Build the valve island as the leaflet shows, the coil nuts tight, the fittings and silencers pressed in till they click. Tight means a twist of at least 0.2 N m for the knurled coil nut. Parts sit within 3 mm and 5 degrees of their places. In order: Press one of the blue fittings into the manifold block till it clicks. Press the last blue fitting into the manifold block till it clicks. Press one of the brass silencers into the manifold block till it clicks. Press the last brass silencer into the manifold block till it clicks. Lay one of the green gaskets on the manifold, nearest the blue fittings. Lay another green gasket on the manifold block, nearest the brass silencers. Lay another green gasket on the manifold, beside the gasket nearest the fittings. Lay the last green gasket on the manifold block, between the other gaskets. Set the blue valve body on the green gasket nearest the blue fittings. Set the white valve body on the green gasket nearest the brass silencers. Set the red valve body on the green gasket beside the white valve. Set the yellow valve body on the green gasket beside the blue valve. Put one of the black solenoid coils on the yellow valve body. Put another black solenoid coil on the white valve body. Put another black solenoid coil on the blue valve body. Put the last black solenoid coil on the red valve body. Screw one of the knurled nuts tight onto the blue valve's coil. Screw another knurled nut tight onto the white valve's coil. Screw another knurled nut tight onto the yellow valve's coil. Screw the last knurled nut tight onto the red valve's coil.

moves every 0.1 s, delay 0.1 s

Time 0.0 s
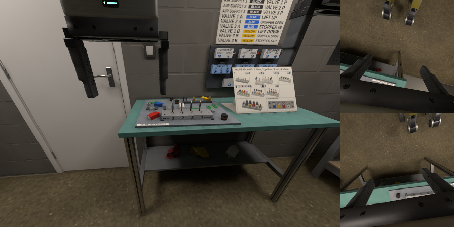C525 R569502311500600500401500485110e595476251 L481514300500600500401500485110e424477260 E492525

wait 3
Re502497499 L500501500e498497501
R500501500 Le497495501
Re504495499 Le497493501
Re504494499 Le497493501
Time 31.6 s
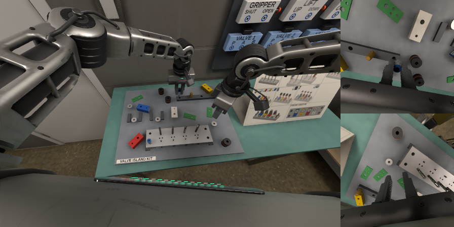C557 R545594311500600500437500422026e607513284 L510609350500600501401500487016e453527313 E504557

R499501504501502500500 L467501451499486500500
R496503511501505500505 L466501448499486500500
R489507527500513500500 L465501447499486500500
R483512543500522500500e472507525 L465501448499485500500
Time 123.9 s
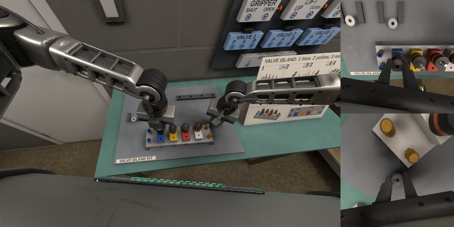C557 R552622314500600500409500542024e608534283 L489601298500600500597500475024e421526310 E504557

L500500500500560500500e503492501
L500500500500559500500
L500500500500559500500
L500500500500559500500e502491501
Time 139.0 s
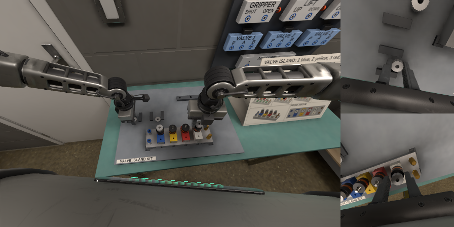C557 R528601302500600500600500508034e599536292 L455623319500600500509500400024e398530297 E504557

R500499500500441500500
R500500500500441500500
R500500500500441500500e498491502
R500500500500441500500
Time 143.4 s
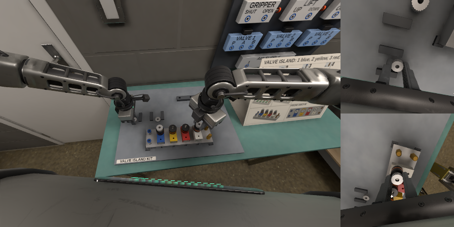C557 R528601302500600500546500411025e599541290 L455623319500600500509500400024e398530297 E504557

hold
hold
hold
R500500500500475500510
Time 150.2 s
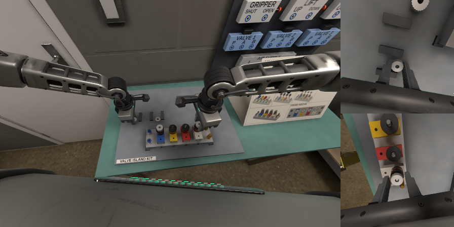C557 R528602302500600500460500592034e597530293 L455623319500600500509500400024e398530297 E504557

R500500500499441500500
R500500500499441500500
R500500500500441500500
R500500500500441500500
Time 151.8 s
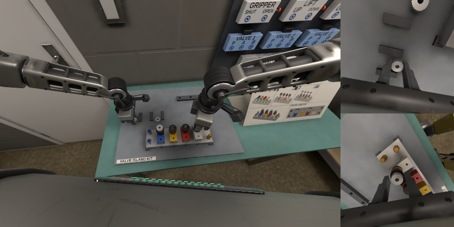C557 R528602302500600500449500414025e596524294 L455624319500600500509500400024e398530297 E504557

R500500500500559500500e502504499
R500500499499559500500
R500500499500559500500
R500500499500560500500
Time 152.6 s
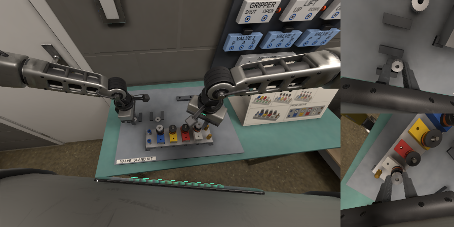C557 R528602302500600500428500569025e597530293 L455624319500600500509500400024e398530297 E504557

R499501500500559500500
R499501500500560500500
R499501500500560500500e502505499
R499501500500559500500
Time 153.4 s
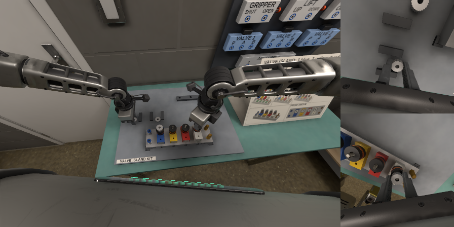C557 R528602302500600499576500564025e598535292 L455623319500600500509500400024e398530297 E504557

R499501501500560500500
R500501501500559500500
R500501501500559500500
R500501501500560499500e500506499
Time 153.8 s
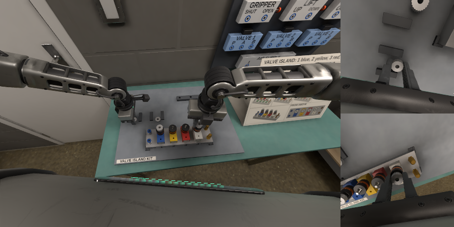C557 R528602302500600500598500480025e599538291 L455623319500600500509500400024e398530297 E504557

R500501501500551499510
R500501501500509499500
R500500500500465500500
R500499500500445500500
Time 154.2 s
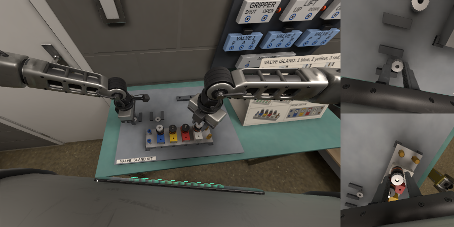C557 R528602302500600500571500430035e599540291 L455623319500600500509500400024e398530297 E504557

R500500499500441500500e499490503
R500500500500441500500
R500500500500440500500
R500500500500440500500
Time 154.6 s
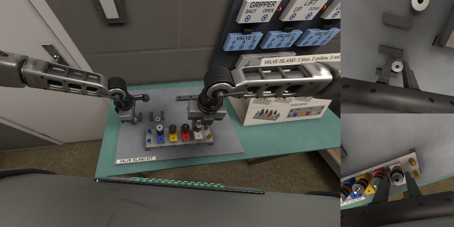C557 R528602302500600500600500508035e598536292 L455623319500600500509500400024e398530297 E504557

R500500500500441500500
R500500500500441501500e500490501
R500500500499441500500
R500499500500441500500
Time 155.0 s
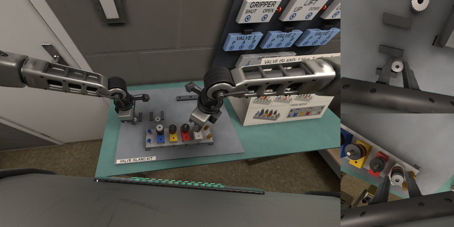C557 R528602302500600500546500589035e598532293 L455623319500600500509500400024e398530297 E504557

R500500500500441500500
R500500500500441500500
R500500500500440500500
R500500500500440500500e497492502
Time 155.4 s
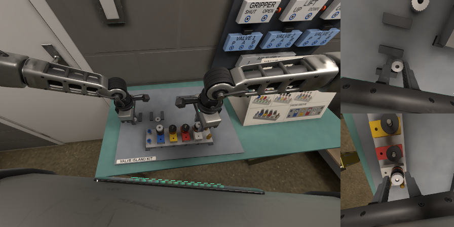C557 R528602302500600500460500592035e597530293 L455624319500600500509500400024e398530297 E504557

R500500500499441500500
R500500500499441500500
R500500501500441500500
R500500500500441500500e498493502
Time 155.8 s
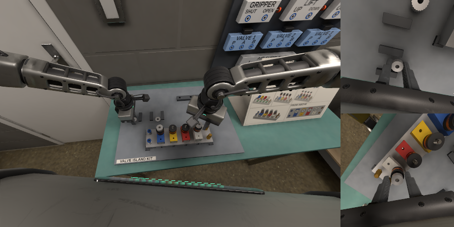C557 R528602302500600500407500536035e597528294 L455623319500600500509500400024e398530297 E504557

R500500500500441500500
R500500500500440501500
R500500500500440500500e498494501
R500500500500441500500
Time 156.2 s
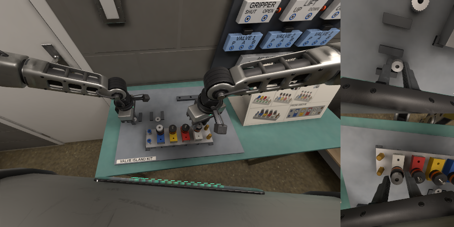C557 R528602302500600500414500449035e596525294 L455623319500600500509500400024e398530297 E504557

R500500500500449500465
R501500500500491500500
R501500500500535500500e499500500
R500500500500555499500
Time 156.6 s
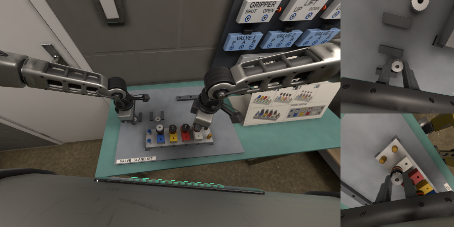C557 R528602302499600500448500415025e596524294 L455623319500600500509500400024e398529297 E504557

R500500500500559499500
R500500500500560500500
R500500499500560500500
R500500499500559500500e501505499
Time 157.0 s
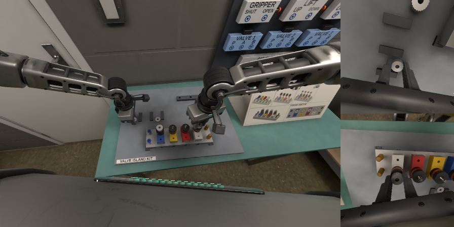C557 R528602302500600500401500486025e596527294 L455623319500600500509500400024e398530297 E504557

R500500499500559500500
R500500499500560500500
R500500499500559500500
R499500500500559500500e501506499
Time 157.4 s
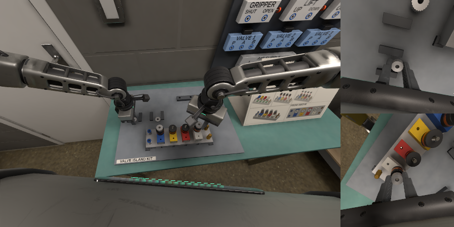C557 R528602302500600500421500561025e597529293 L455623319500600500509500400024e398530297 E504557

R499500500500559500500
R499500500500559500500
R499500500500560500500e501505499
R499500500500560500500
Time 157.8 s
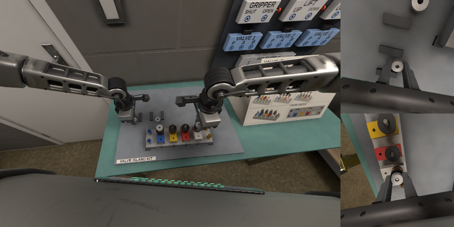C557 R528602302500600500509500600025e598532293 L455623319500600500509500400024e398530297 E504557

R499500500500559500500
R499500500500559500500
R499500500500560500500e500506499
R499500501500560500500
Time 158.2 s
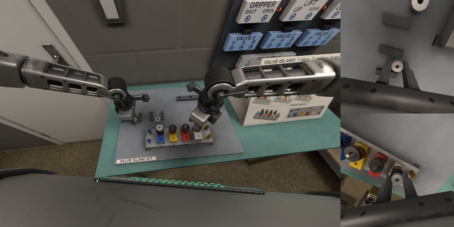C557 R528602302500600500577500564025e598535292 L455623319500600500509500400024e398530297 E504557

R499500501500559500500
R500500501500559500500
R500500501500559499500e500506499
R500500501500559499500
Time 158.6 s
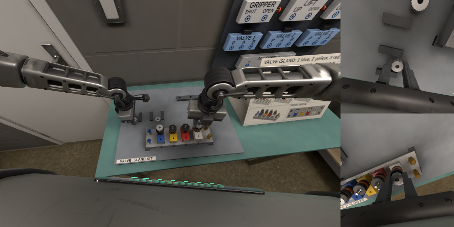C557 R528602302500600500595500469025e599539291 L455623319500600500509500400024e398530297 E504557

R500500500500556500500
R500500500500535500500
R500500500500513500500
hold
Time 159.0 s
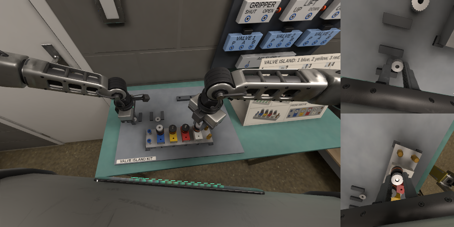C557 R528602302500600500558500419024e599541290 L455623319500600500509500400024e398530297 E504557

hold
R500500500500522500500
R500500500500540500500e498502500
R500500500500530500500
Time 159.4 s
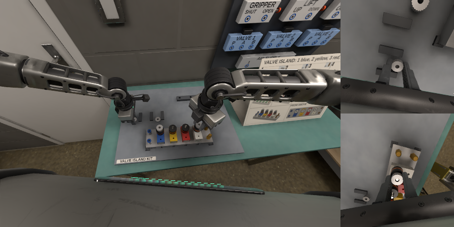C557 R528602302500600500539500408024e599542290 L455623319500600500509500400024e398530297 E504557

hold
R500500500500503500500
hold
R500500500500502500510 L500499500
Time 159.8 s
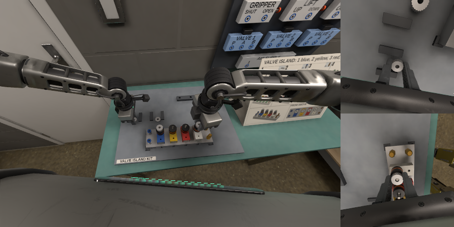C557 R528602302500600500523500403024e599542290 L455623319500600500509500400024e398530297 E504557

L500493500
R500499500 L501484500500499500500
R500496500 L504467498499494500500
R500490500 L509452496499486500500
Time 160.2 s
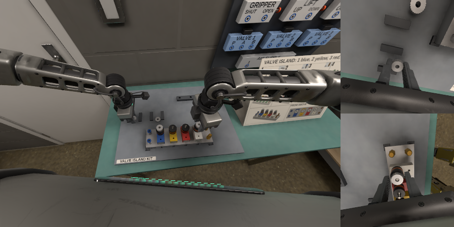C557 R528602302500600500522500402034e599542290 L456616319500600500513500401024e396526296 E504557

R500482500500499500500 L518448492500473500500
R501477502 L525455489500461500500
R501482509500496500500 L530472488499453500500e519486513
R502490517500491500500 L532488487499450500500
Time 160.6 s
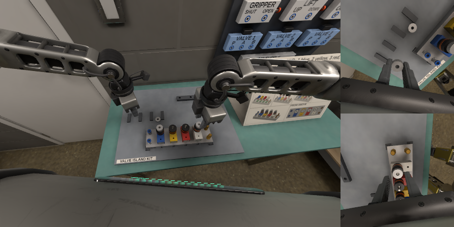C557 R528594303499600500523500403034e599539291 L464598315500600501554500416024e397520296 E504557

R503496528500484500500 L533496486499448500500
R504499537500479500500 L533499486500448500500
R505501544500476500500 L532501486500448500500e529501516
R506502547500475500500 L532502487500448500500e530501515
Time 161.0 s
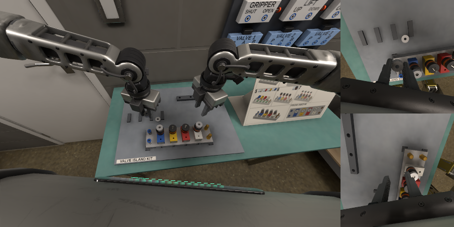C557 R530592319500600499551500414034e597536293 L480596308500600500599500487024e412518306 E504557

R506502548500474500500 L533501487500448500500e532503514
R505501548501473500500 L533501487500448499500e531506512
R505501548501473500500 L532502487500449499500e531506510
R505501546501475500500 L530502488500452500500e532504508
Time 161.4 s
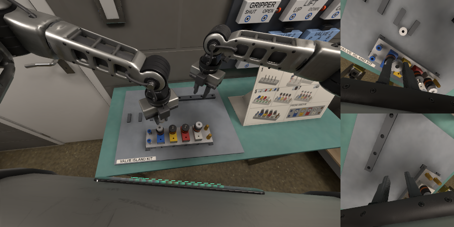C557 R532593337500600499578500437034e592535296 L493597303500600500585500553024e422520310 E504557

R505502538501479500500 L523502490500462500500
R504501528501484500500 L516501493500474500500
R502500517501490500500 L508500496500486499500
R500501509501495500500
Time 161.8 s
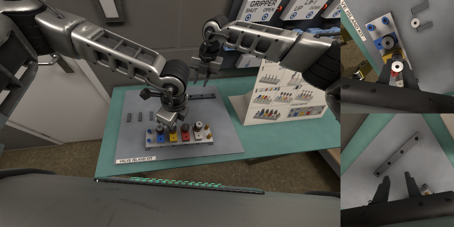C557 R534593352500600499592500461034e584534300 L502597299499600500549500587024e434521313 E504557

L500501500
hold
hold
hold
L500501500
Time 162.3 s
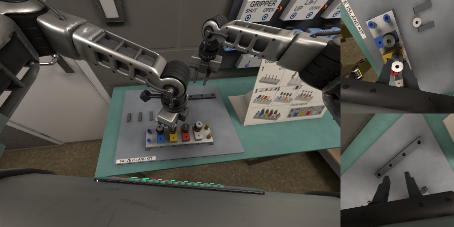C557 R534593354500600500593500464034e583534301 L502597299500600500548500588024e434521313 E504557

L500502500500499500500
L500504500
L500506500
L500506500
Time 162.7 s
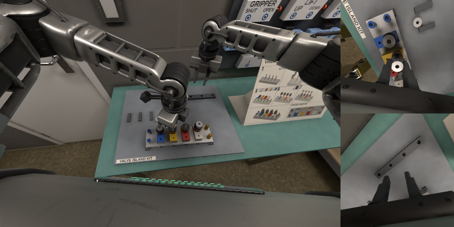C557 R534593354500600500593500464034e583534301 L502598299500600500547500588024e434522313 E504557

L500506500
L500506500
L500505500
hold
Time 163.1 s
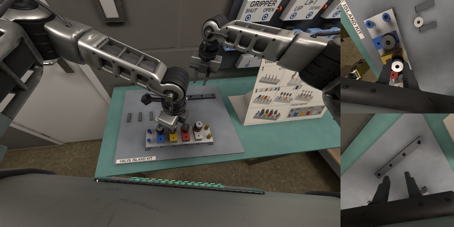C557 R534593354500600500593500464034e583534301 L502601299500600500547500588024e435524313 E504557

hold
L500501500500525501500
L500501500500550500500
L500502500500559500500e503496500
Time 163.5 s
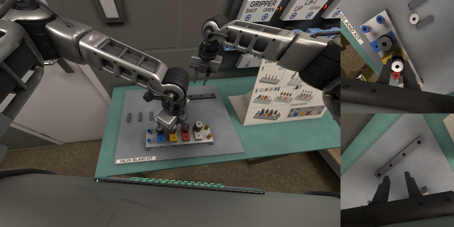C557 R534593354500600500593500464034e583534301 L502601300500600500575500566024e435523313 E504557

L500502500500560500500
L500502500500560500500
L500501500500560500500
L500502500500560500500e503495500
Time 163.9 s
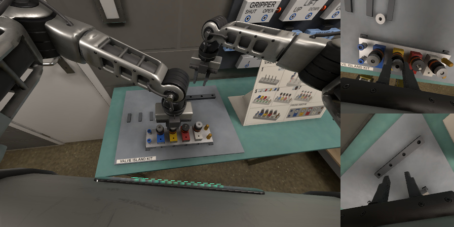C557 R534594354500600500593500464034e583534301 L502601299500600500599500483024e435522313 E504557

L500502500500560500500
L500502500500560500500
L500502500500560500500
L500502500500560500500
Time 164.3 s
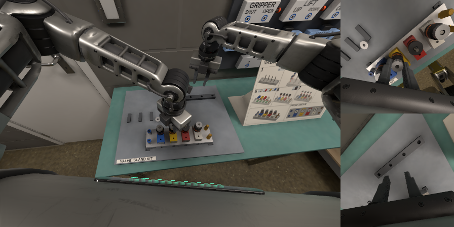C557 R534594354500600500593500464034e583534301 L502602300500600500558500418024e436521313 E504557

L500502500500561500500e502495500
L500501500500561500500
L500501500500560500500
L500501500500560500500
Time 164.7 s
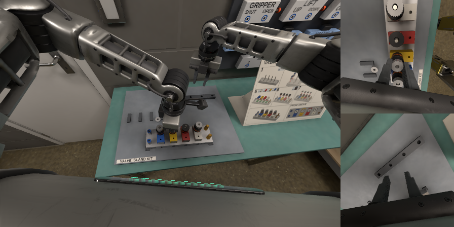C557 R534594354500600500593500464034e583534301 L502602300500600500461500408024e436519313 E504557

L500501500500560500500
L500501500500560500500
L500501500500560500500e502497500
L500501500500560500500
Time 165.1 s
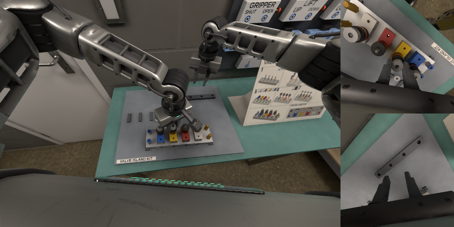C557 R534594354500600500593500464034e583534301 L502602300500600500407500462024e437519313 E504557

L500501500500560500500
L500501499500560500500
L500501499500559500500
L500501499500559500500e501496500
